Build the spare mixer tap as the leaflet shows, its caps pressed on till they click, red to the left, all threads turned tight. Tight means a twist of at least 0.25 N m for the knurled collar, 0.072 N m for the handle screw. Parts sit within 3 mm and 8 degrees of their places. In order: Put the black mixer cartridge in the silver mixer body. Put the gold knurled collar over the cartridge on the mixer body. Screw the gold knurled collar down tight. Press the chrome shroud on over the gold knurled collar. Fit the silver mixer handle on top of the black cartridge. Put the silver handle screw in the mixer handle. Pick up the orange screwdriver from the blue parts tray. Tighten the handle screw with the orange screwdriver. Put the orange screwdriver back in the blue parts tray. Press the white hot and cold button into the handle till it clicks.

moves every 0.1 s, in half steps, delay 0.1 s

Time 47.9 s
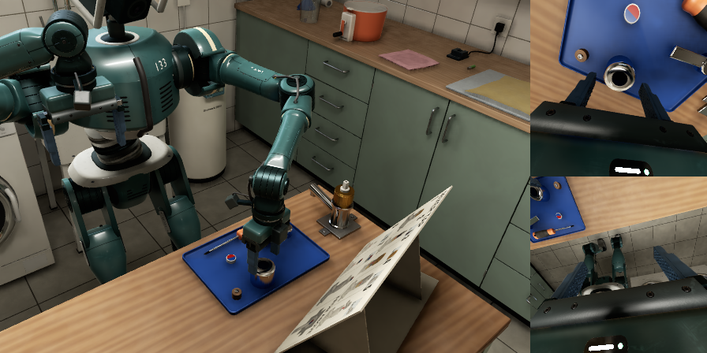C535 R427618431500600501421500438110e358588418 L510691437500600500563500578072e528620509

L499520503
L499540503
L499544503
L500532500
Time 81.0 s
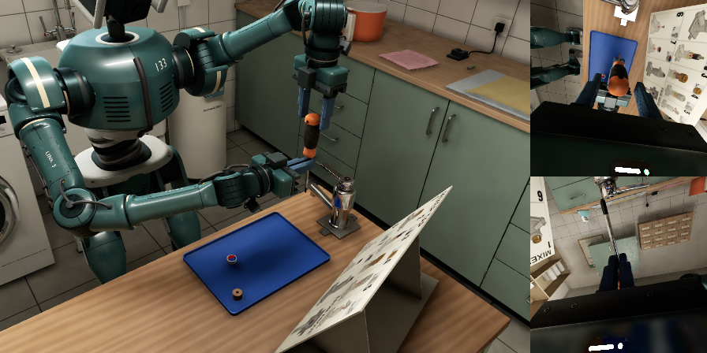C535 R535642469580506560440500580005e418652429 L533620467500600500560500420056e532580541

L500530500
R500498500 L500516500
hold
hold
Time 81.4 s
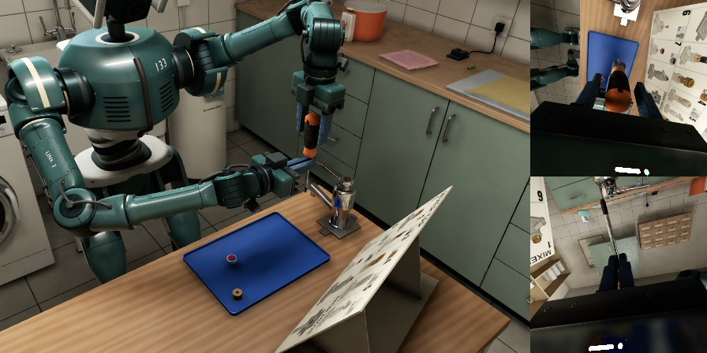C535 R535642469580506560440500580005e418651429 L534626467500600500560500420056e533582542

L498500501500500500473
hold
L500498500
hold
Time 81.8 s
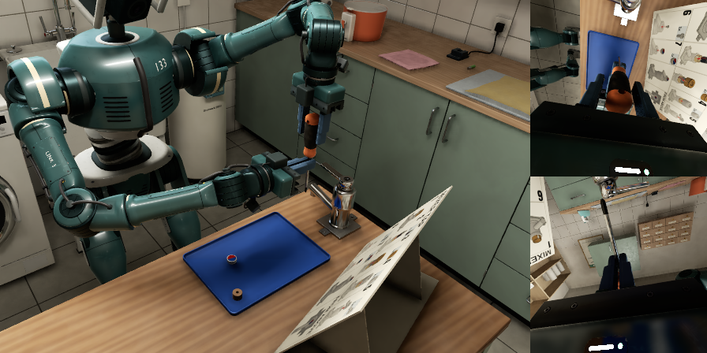C535 R535642469580506560440500580005e418651429 L533626467500600500560500420039e533582542

hold
hold
hold
L500500500500500500496
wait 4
R500500500500500500540
R500500500500500500540
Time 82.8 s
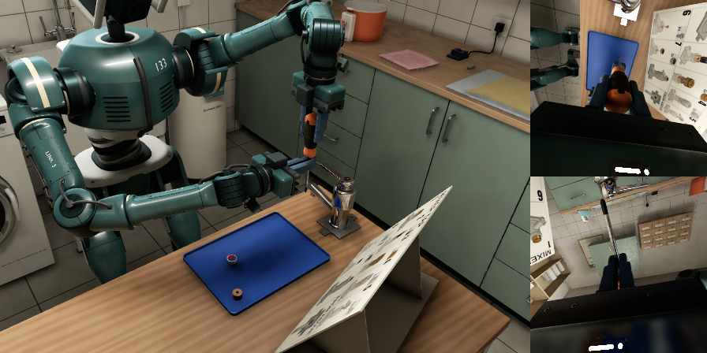C535 R535642469580506560440500580008e418651429 L533626467500600500560500420032e533582542

R500500500500500500540
R500500500500500500533
hold
hold
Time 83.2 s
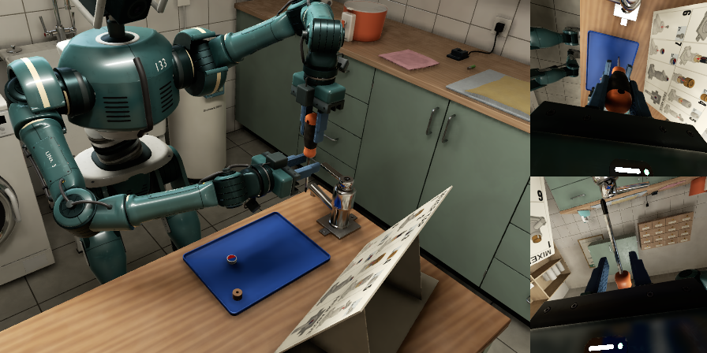C535 R535642469580506560440500580044e418651429 L533626467500600500560500420032e533582542

hold
hold
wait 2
L520500516
L542498532
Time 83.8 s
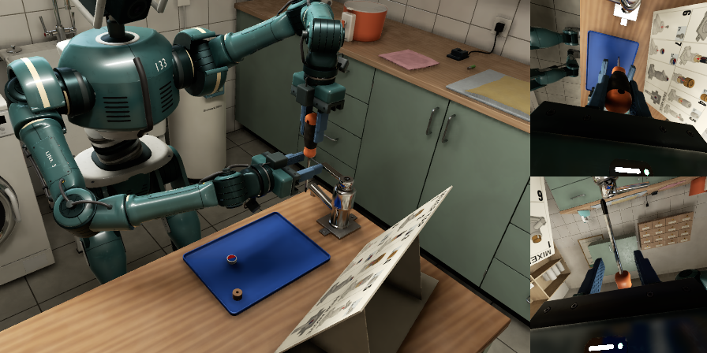C535 R535642469580506560440500580050e418651429 L535626468500600500560500420032e534582543

L561498546
L567498552
L570498553500502500500e509510543
L569498551
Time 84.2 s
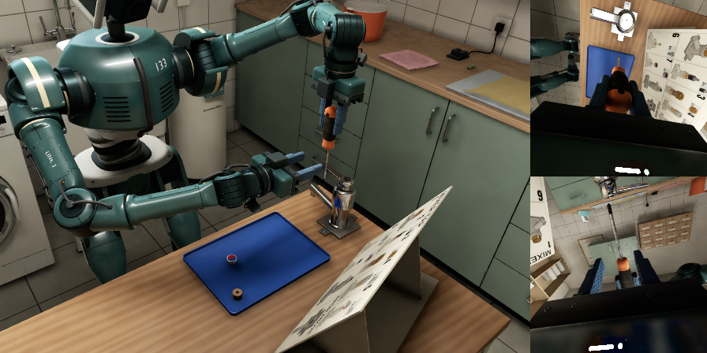C535 R536642469580506560440500580050e418651429 L548626478500600500559500419032e536585552

L566498551
L559500546
L539508529501502497500
L518514513
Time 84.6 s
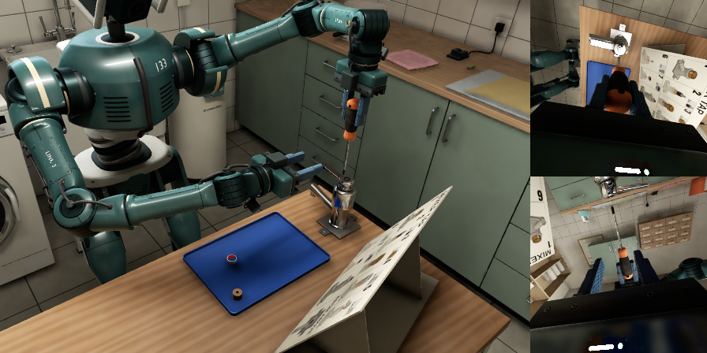C535 R536642469580506560440500580050e418651429 L560626488500600500559500419032e538588558

R500500500 L505510504500500500500
hold
L500500500
hold
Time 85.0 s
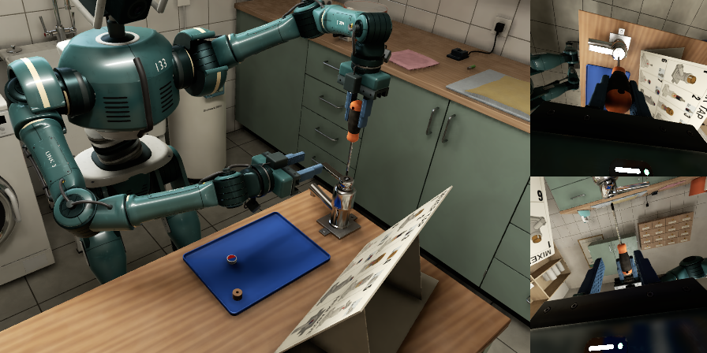C535 R536642469580506560440500580050e418651429 L561628488500600500558500419032e538588558

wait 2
L504506503
L505514504
L505520504
L502518504
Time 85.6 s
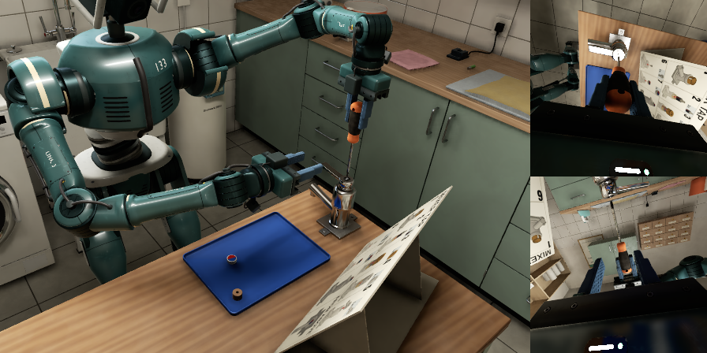C535 R536642469580506560440500580050e418651429 L562629489500600500558500419032e539590559

L501510502
hold
hold
L498504501501548497500
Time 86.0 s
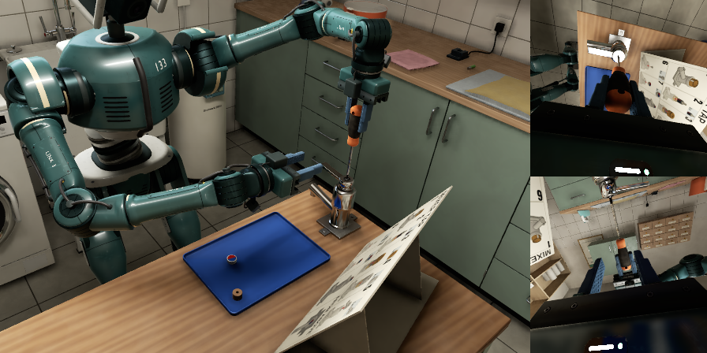C535 R535642469580506560440500580050e418651429 L562631489500600500558500419032e539590560

L497504504501598497500
L500504504499620498500e503508505
L501504506499620498500
L501504506499620498500
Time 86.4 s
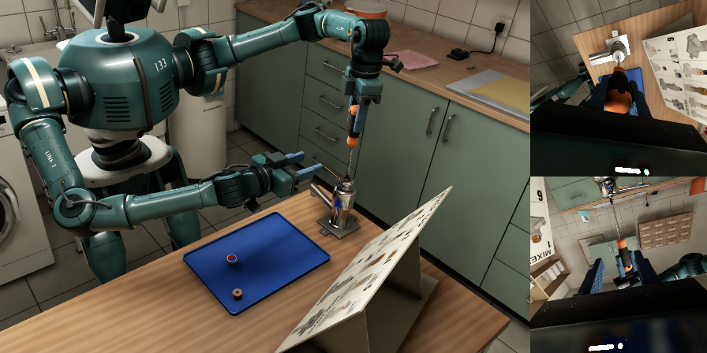C535 R535642469580506560440500580050e418651429 L561631489500600500496500400032e539592560

L503504505499622498500
L505504504499620498500e502508504
L505504504499620498500
L505504504500620496500
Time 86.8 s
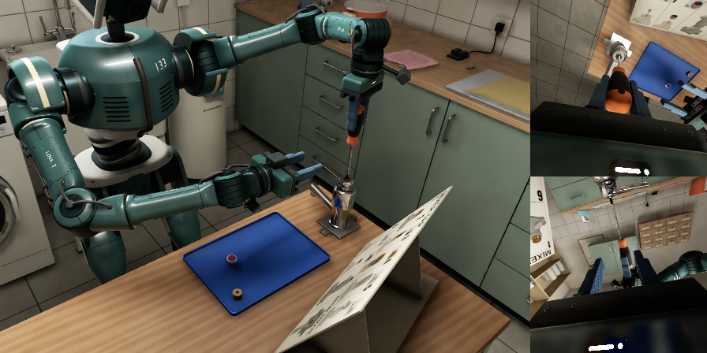C535 R535642469580506560440500580050e418652429 L562631490500600500421499439032e540594561

L506504503501622497500
L507504501499620498500e502506499
L507504501499620498500
L506504499500622496500
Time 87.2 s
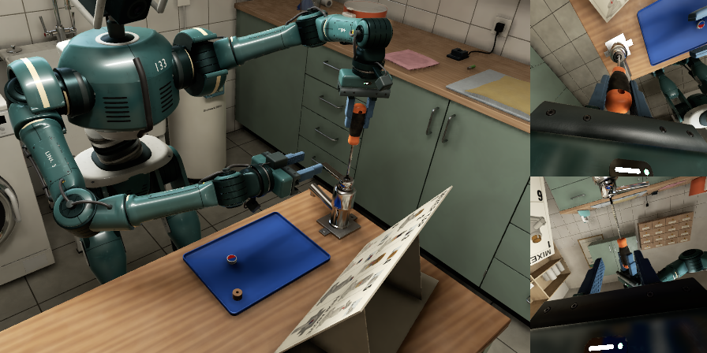C535 R535642469580506560440500580050e418651429 L563631491500600499402500522032e541595561

L506504499500620496500
L505504497501620497500e502504495
L505504497501620497500
L503504496501622497500
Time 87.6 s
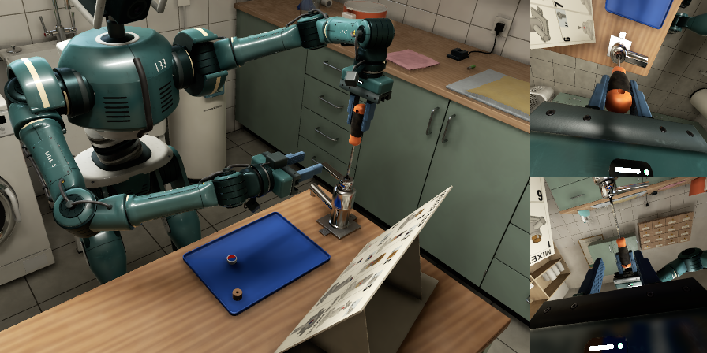C535 R535642469580506560440500580050e418651429 L564631490500600500454500589032e541597559

L503504496499622498500
L501504497499622498500e500500496
L500504496501612497500
L499504498501572497500
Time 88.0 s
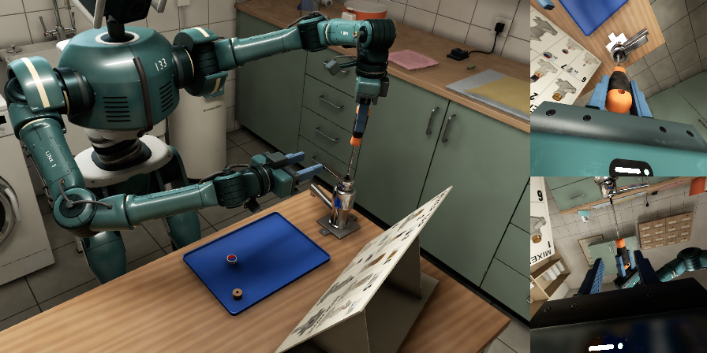C535 R536642469580506560440500580050e418652429 L564631489500600499539501592032e541597558

hold
hold
L502504499502502499500
hold
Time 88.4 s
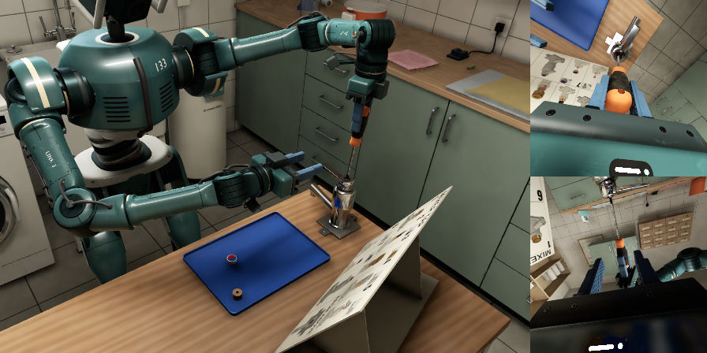C535 R535642469580506560440500580050e418651429 L564631489500600499558501582032e542598558

hold
L501500502502486499500
L502494504500466500500
L502494504501434502500
